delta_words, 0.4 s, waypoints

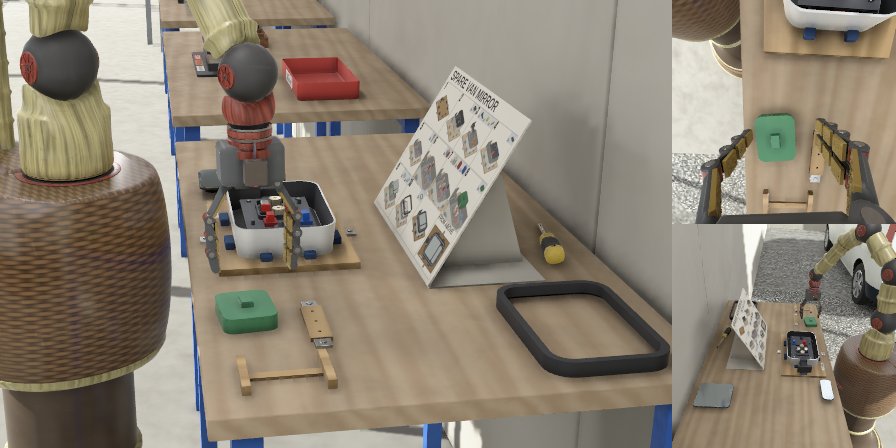R -118 579 1486, 0 100 1, 97 -1 25, 98. Base. Camera 658, 0 33 94, 100 -1 0

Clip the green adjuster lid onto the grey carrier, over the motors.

R left 9 down 13 near 36 tipnear 1 ccw 1 close 1
